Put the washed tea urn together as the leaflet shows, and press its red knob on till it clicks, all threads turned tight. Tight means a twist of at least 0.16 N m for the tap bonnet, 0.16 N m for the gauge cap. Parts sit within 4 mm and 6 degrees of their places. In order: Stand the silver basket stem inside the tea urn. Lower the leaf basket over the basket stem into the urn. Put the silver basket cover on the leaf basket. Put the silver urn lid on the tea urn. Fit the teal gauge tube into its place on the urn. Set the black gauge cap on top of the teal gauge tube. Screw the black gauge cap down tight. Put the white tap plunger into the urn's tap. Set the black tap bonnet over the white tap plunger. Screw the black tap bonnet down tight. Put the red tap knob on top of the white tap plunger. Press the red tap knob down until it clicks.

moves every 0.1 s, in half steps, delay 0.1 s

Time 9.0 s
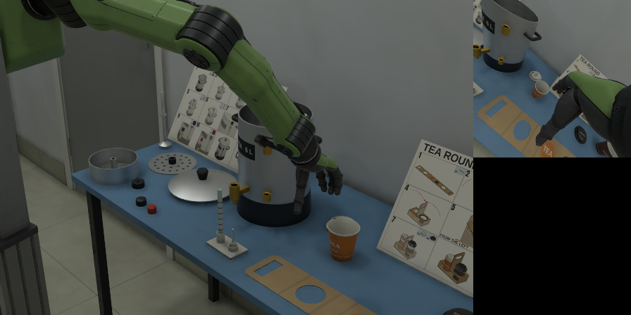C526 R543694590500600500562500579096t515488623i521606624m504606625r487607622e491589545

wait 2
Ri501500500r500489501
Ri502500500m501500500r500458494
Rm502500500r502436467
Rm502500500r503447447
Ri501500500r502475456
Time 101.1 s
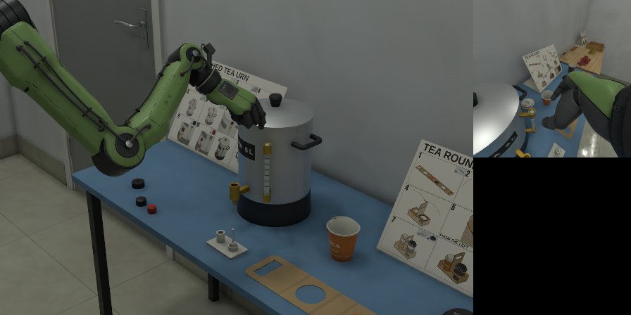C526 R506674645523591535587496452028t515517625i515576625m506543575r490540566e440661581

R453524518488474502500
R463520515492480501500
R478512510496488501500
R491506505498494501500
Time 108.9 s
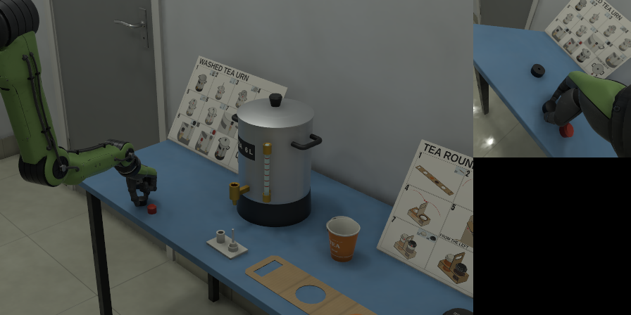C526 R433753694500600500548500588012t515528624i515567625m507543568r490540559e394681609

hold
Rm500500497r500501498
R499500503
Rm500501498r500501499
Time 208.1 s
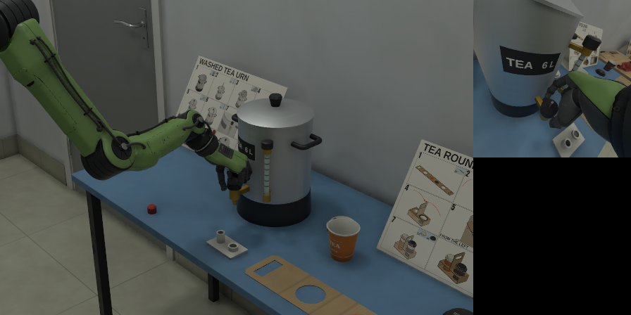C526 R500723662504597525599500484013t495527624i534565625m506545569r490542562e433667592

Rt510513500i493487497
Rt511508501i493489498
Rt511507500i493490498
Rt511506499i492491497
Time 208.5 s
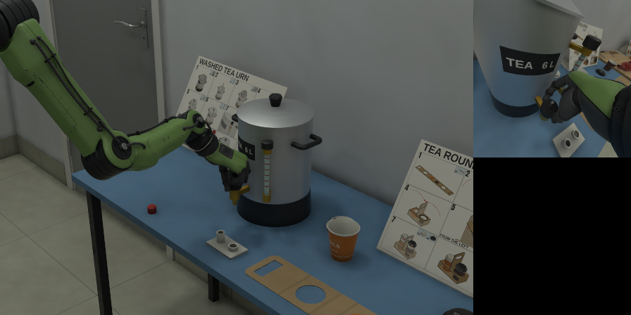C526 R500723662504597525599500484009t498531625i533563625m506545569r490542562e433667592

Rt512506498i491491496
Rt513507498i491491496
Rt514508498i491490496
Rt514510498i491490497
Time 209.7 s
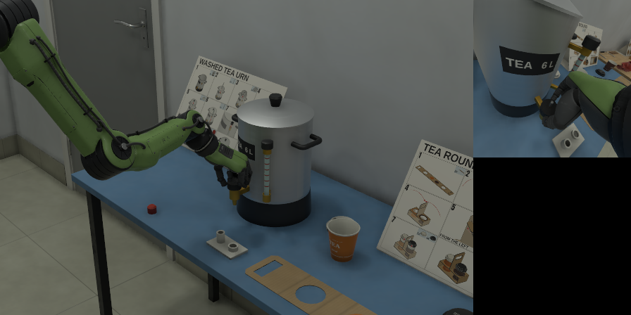C526 R500723662504597525599500484026t514518624i517574625m506545569r490542562e433667591

Rt482509500i516492500
Rt490510500i509491500
R500500500t501512500i500489499
Rt509514500i494487498
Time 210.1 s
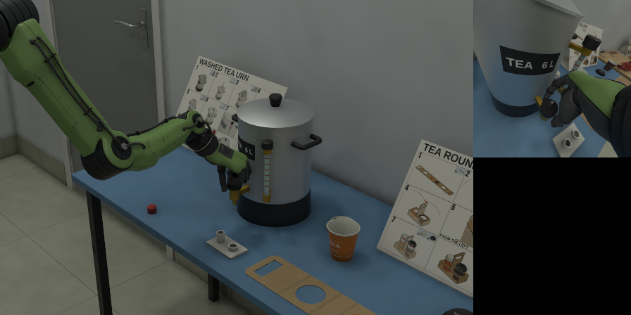C526 R500723662504597525599500484014t494527624i535565625m506545569r490542562e433667592

Rt510513499i492486496
Rt511507500i493489497
Rt511506500i492490497
Rt512505499i491491496
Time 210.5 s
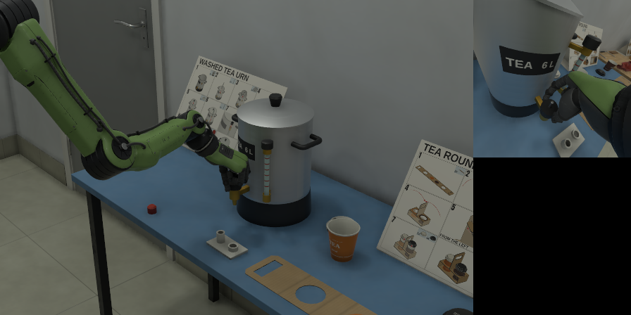C526 R500723662504597525599500484009t499531624i532564626m506545569r490542562e433667592

Rt514506498i491491496
Rt515507498i491491496
Rt514508498i491490497
Rt514510498i492490497
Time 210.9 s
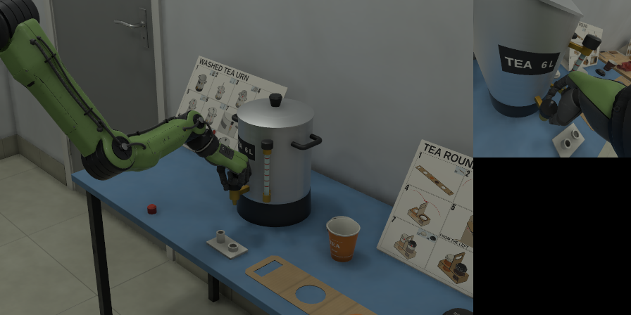C526 R500723662504597525599500484017t506524625i523567625m506545569r490542562e433667591

Rt513512497i494489497
Ri496489497
Rt505498499i497504500
Rt503496499i498507500
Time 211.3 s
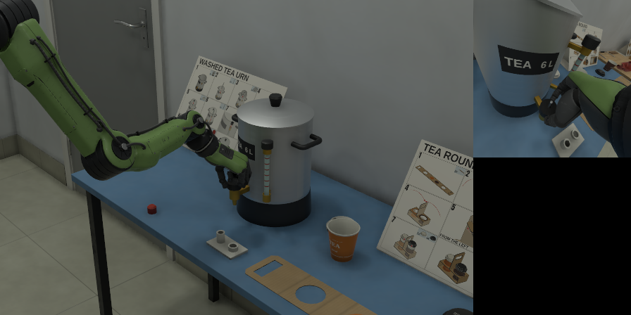C526 R500723662504597525599500484020t513522625i515568625m506545569r490542562e433667591

Rt500496500i501506501
R499502503t492499500i508503500
Rt485503500i516497500
Rt481508500i518492500
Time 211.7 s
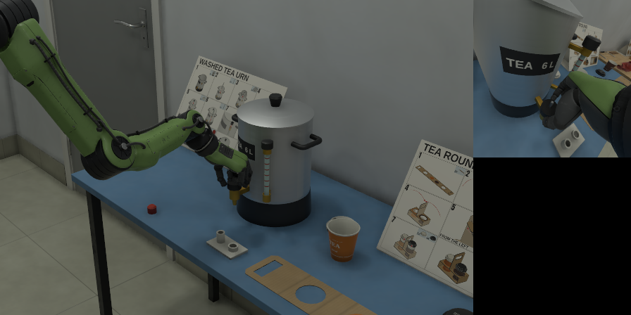C526 R500723663504597525599500484026t510518624i519574625m506545569r490542562e433667592

Rt487510500i512491500
Rt497511500i504490499
Rt507513500i496488498
Rt510514499i492487497
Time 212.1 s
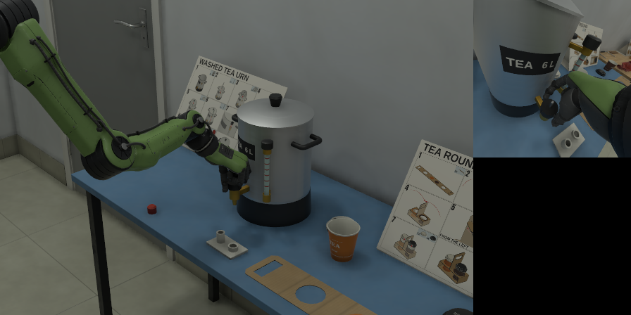C526 R500723663504597525599500484009t497530625i534563625m506545569r490542562e433667592

Rt511508500i493490497
Rt511507500i493491497
Rt512506500i493491497
Rt513507499i491491497
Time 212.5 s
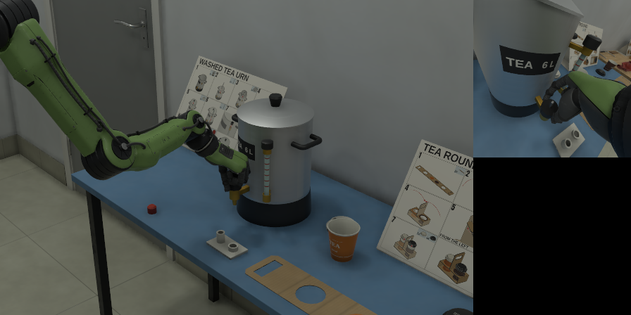C526 R500723662504597525599500484011t500529625i531564625m506545569r490542562e433667592

Rt514508498i491491496
Rt514509497i490491496
Rt514511497i491490496
Rt513512497i492490497
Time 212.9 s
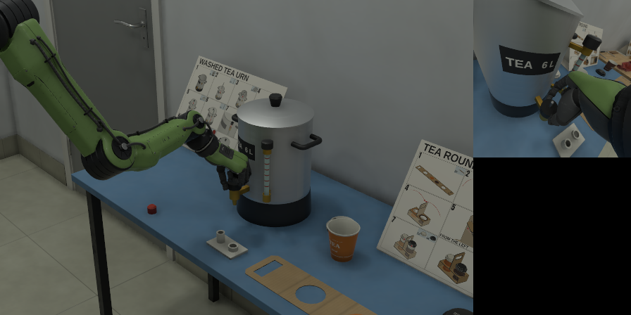C526 R500723662504597525599500484019t508522625i521567625m506545569r490542562e433667592

Rt511514496
Rt505500499i496503500
Rt503497499i499506500
Rt501497500i500507501
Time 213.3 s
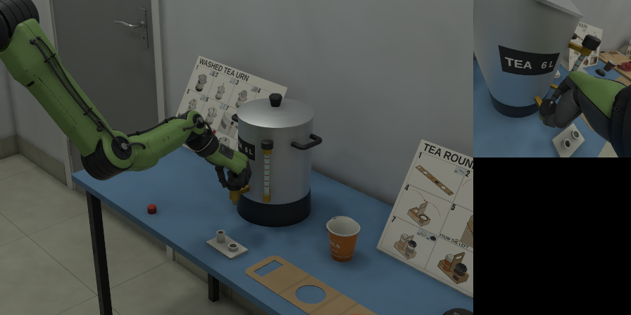C526 R500723662504597525599500484022t514520624i515569625m506545569r490542562e433667591

Rt495498500i505504500
Rt487502500i513499500
Rt482507500i518493500
Rt483509500i515492500
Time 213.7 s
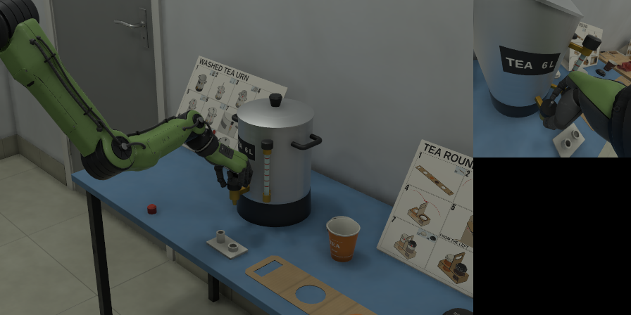C526 R500723662504597525599500484024t504520625i527572625m506545569r490542562e433667592

Rt493510500i507491500
Rt503512500i498489499
Rt510514499i493487497
Rt511509500i492489497
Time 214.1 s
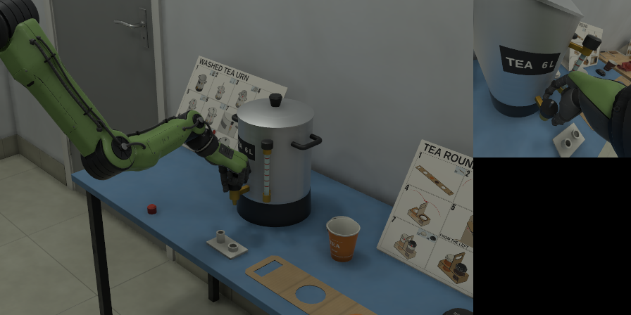C526 R500723663504597525599500484008t498530625i533563625m506545569r490542562e433667592

Rt510507500
Rt511507500i493491497
Rt512507499i492491496
Rt513507498i491491496
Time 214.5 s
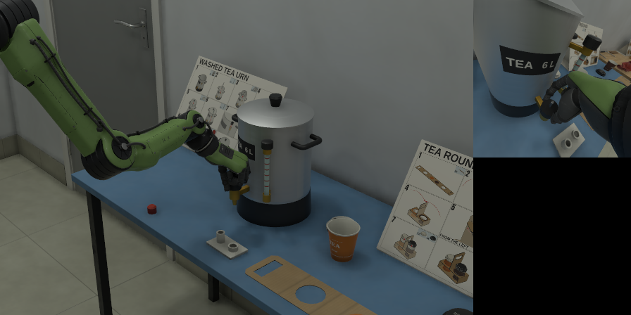C526 R500723662504597525599500484012t501528625i530565625m506545569r490542562e433667592

Rt514508497i491491496
Rt514510497i491490496
Rt513512497i492490497
Rt512513497i494489497
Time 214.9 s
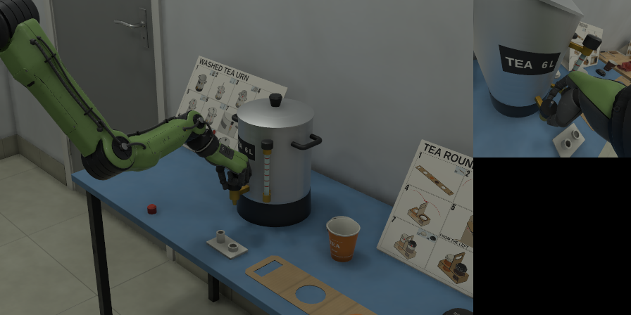C526 R500723662504597525599500484019t510522625i519568625m506545569r490542562e433667592

Rt505500500i495502501
Rt503498499i498504500
Rt501497499i499506500
Rt498498500i503505500
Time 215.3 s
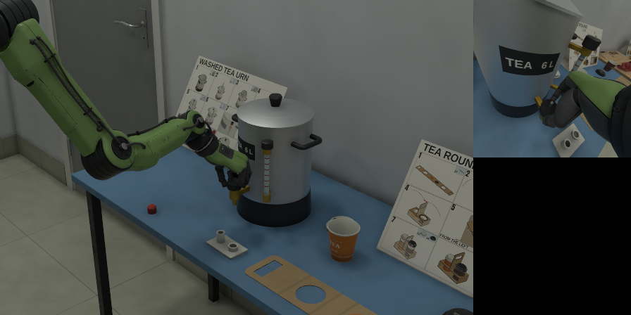C526 R500723662504597525599500484023t515520625i515570625m506545569r490542562e433667591

Rt490500500i510501500
Rt483505500i516496500
Rt481509500i517491500
Rt488510500i510491500
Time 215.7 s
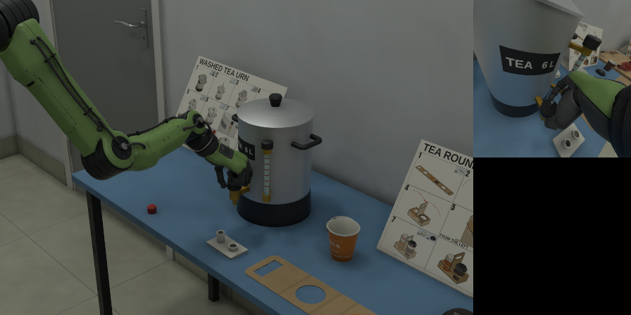C526 R500723662504597525599500484021t500522625i530570625m506545569r490542562e433667592

Rt499511500i502490499
Rt508513500i494488498
Rt510513499i492487497
Rt511507500i493490497
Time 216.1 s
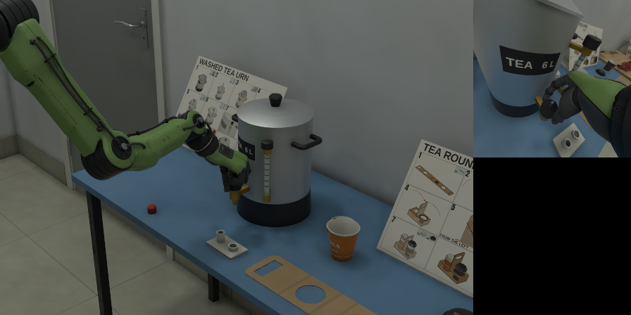C526 R500723662504597525599500484008t497531625i533563625m506545569r490542562e433667592

Rt511506500i493490497
Rt512506499i492491496
Rt513506499i491491497
Rt515507498i491491496
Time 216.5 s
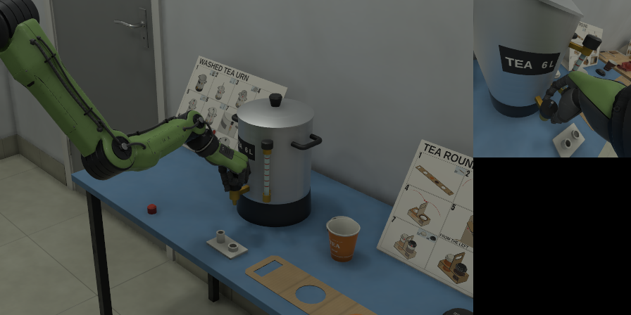C526 R500723662504597525599500484012t500528624i530565625m506545569r490542562e433667592

Rt515509498i491491497
Rt514510497i492490496
Rt513512497i493489497
Rt511513497i496489497
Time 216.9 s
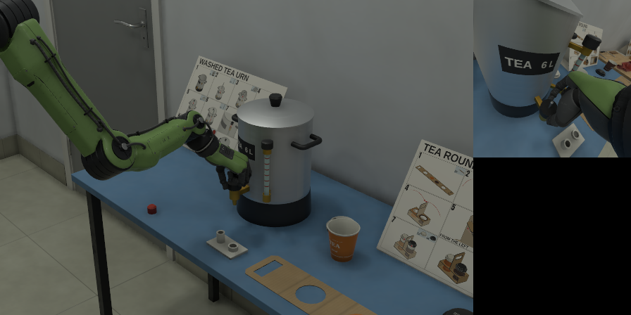C526 R500723662504597525599500484019t511522625i518568625m506545569r490542562e433667591

Rt505499499i497503500
Rt504496499i499506500
Rt501496500i500507501
R499502503t494498500i506504500
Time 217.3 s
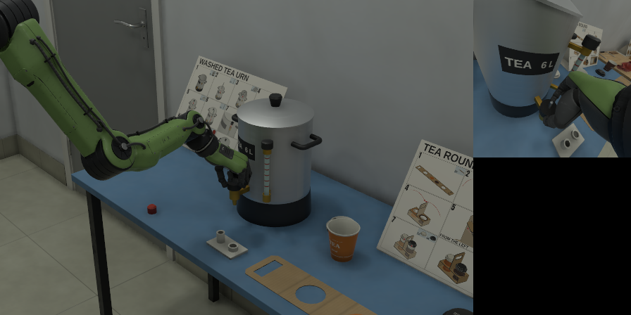C526 R500723662504597525599500484024t515519624i515571625m506545569r490542562e433667592

Rt485503500i514498500
Rt481508500i518493500
Rt485510500i514491500
Rt495511500i506490499
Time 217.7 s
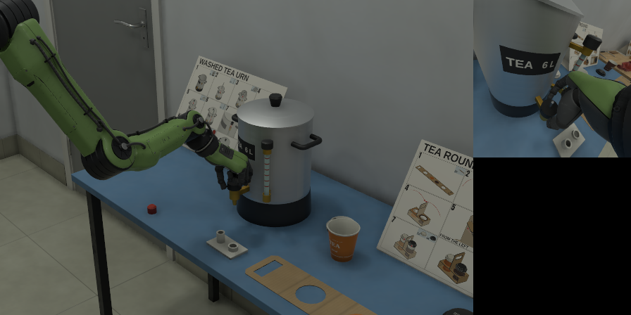C526 R500723662504597525599500484018t496523625i533568625m506545569r490542562e433667592

Rt505513500i497488498
Rt510514499i492487497
Rt511508500
Rt511507500i493491497
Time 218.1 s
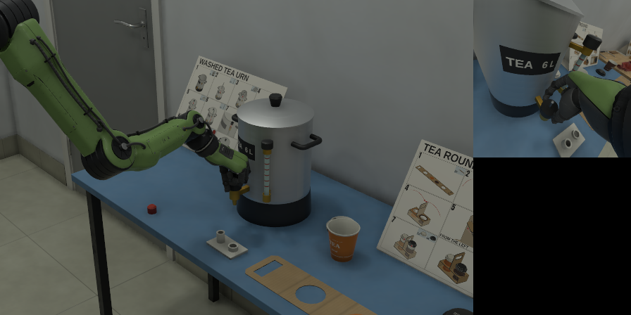C526 R500723663504597525599500484008t498531624i532563625m506545569r490542562e433667592

Rt512506500i493491497
Rt513507499i492491497
Rt514507498i491491496
Rt514509497i490491496
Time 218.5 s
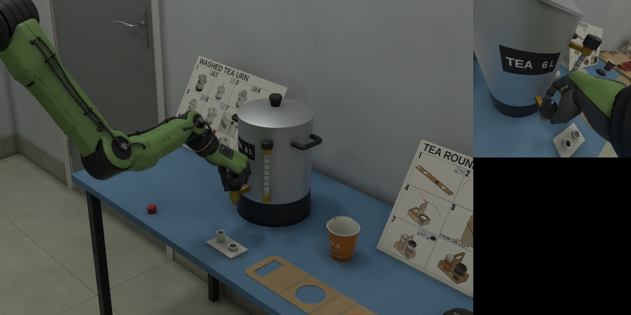C526 R500723662504597525599500484013t501527625i529565626m506545569r490542562e433667592

Rt514510497i491491496
Rt513512497i493490497
Rt511514497i495489498
Rt505501500i496502501
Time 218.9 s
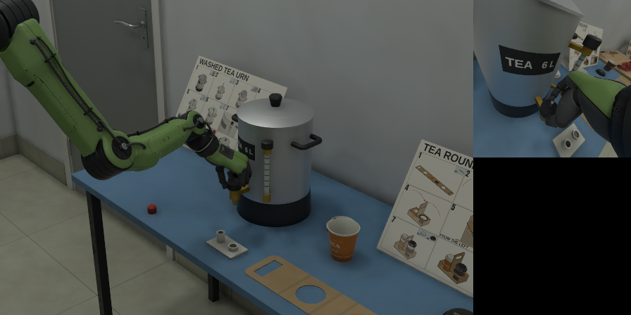C526 R500723662504597525599500484020t512521625i518567625m506545569r490542562e433667591

Rt503498499i498505500
Rt501497499i499506500
Rt497498500i504504500
Rt489501500i511501500
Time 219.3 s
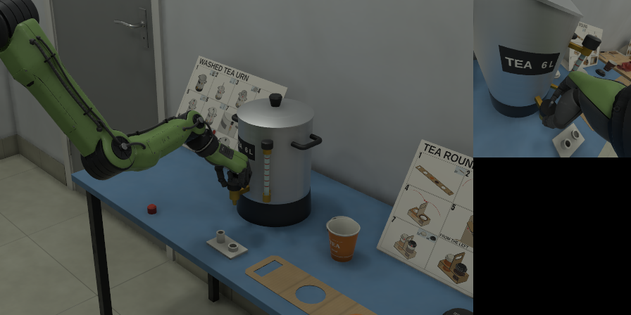C526 R500723662504597525599500484025t515519624i515573625m506545569r490542562e433667592

Rt482506500i517495500
Rt482509500i516492500
Rt490510500i509491500
Rt501512500i500489499
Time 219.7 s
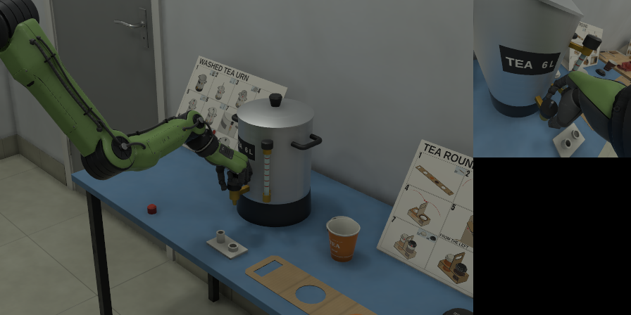C526 R500723662504597525599500484016t495525625i534566625m506545569r490542562e433667592

Rt509514499i494487497
Rt510513499i492487496
Rt511507500i493490497
Rt511506500i492490497
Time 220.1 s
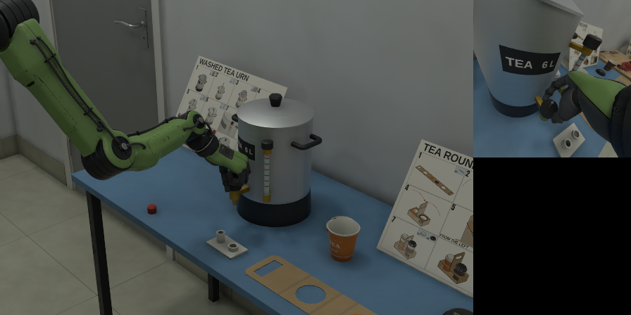C526 R500723662504597525599500484008t498531624i533563625m506545569r490542562e433667592

Rt512506499i491491496
Rt514506498i491491496
Rt515507498i491491496
Rt515509498i492490497
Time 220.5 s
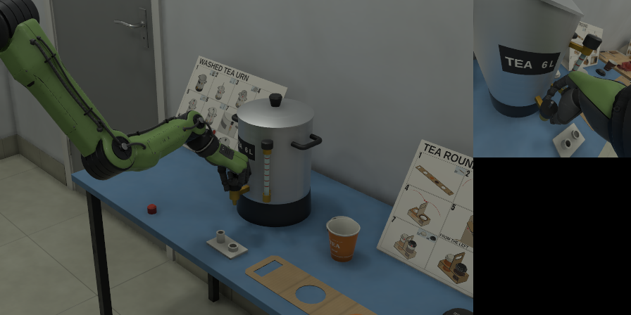C526 R500724662504597525599500484014t502526624i527566625m506545569r490542562e433667592

Rt514511498i492490497
Rt513513497i494489497
Ri496489497
Rt505498499i497504500
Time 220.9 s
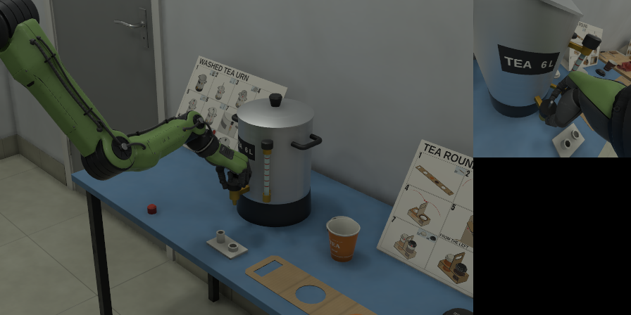C526 R500723662504597525599500484020t512522625i516567625m506545569r490542562e433667591

Rt503496499i498507500
Rt500496499i501507500
Rt493499500i508503500
Rt485504500i516497500
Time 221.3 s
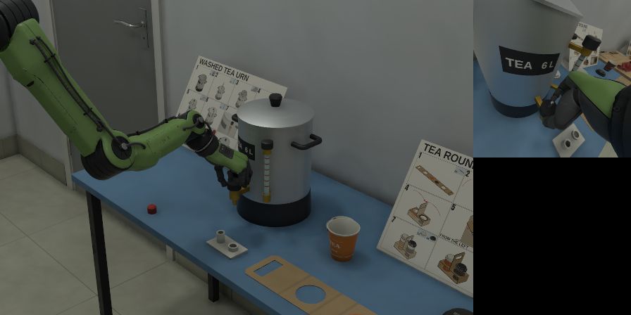C526 R500723663504597525599500484026t514518624i516574625m506545569r490542562e433667592

Rt482509500i518492500
Rt487510500i512491500
Rt496511500i503490499
Rt506513500i496488498
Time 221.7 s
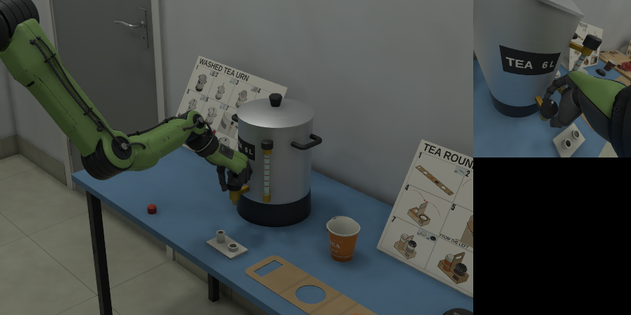C526 R500723663504597525599500484015t495526624i535566625m506545569r490542562e433667592

Rt510513499i492487497
Rt511508500i493490498
Rt511507500i493491498
Rt512506500i493491497
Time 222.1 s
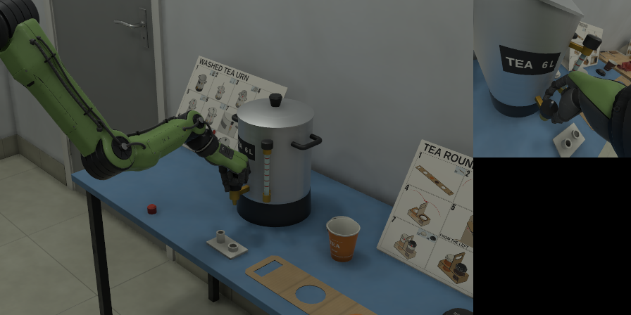C526 R500723662504597525599500484009t499530624i532563625m506545569r490542562e433667592

Rt513507499i492491497
Rt514507498i491491496
R498500501t514509497i490491496
Rt515510497i491490496
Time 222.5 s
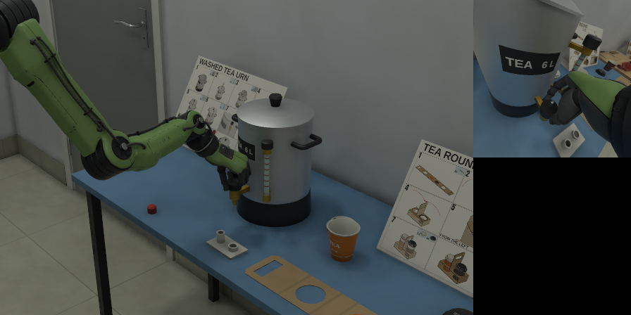C526 R500723662504597525599500484016t504525625i526566625m506545569r490542562e433667592

Rt513512497i492490497
Rt511514497
Rt505500499i496503500
Rt503497499i498506500
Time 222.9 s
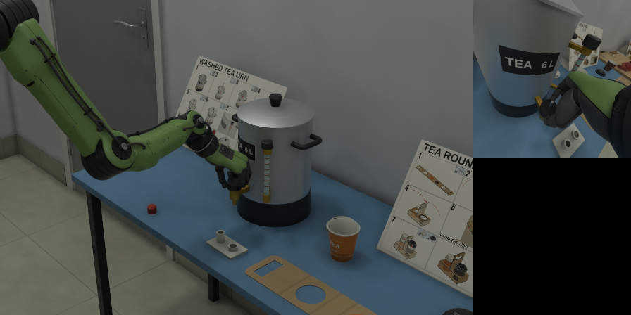C526 R500723662504597525599500484020t514521625i516568625m506545569r490542562e433667591

Rt501497499i499506500
Rt495498500i505504500
Rt487502500i513499500
Rt481507500i518494500
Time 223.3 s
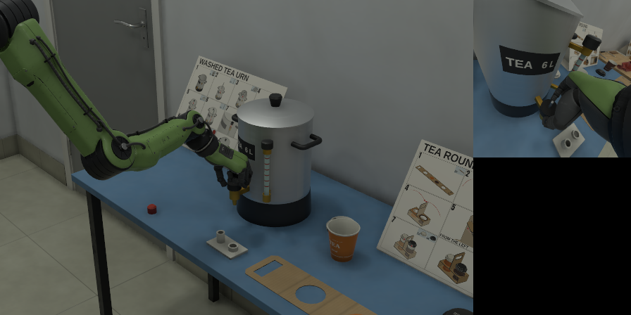C526 R500723662504597525599500484026t510518624i520574625m506545569r490542562e433667592

Rt483509500i515492500
R500500500500500500500t492510500i507491500
Rt503512500i498489499
Rt510514500i493486498
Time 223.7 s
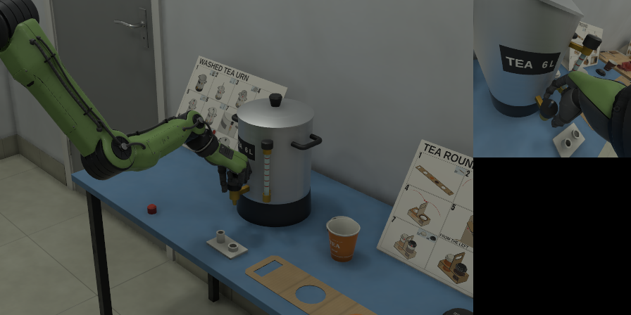C526 R500723662504597525599500484013t495527624i534565625m506545569r490542562e433667592

Rt512509500
Rt511507500i493490497
Rt511506500
Rt512506499i491491496
